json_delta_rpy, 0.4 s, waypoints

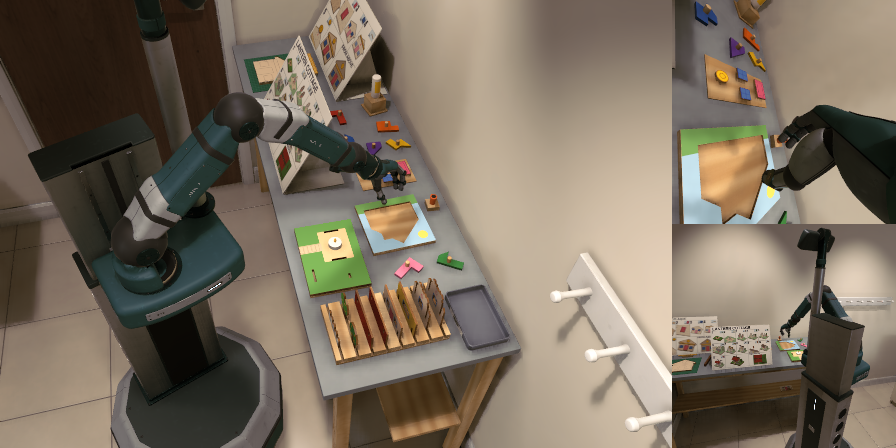R 107 662 896, 28 15 -95, -29 95 6, 49, tips 15 15 125, 21 78 125, 4 79 125. Base. Camera 931 -115 2072, -53 38 -76, 57 82 1

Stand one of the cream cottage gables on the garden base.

{"arm": {"position": {"x": -0.1, "y": -0.3, "z": 0.0}, "rotation": {"roll": 0.2, "pitch": 0.1, "yaw": 0.1}, "thumb": {"thumb_x": 0.1, "thumb_y": 0.1, "thumb_z": 0.0}, "index": {"index_x": -0.1, "index_y": -0.2, "index_z": 0.0}, "middle": {"middle_x": 0.0, "middle_y": 0.5, "middle_z": 0.2}}, "base": {"forward": -6.0, "left": 0.1, "turn_left": -1.0}}
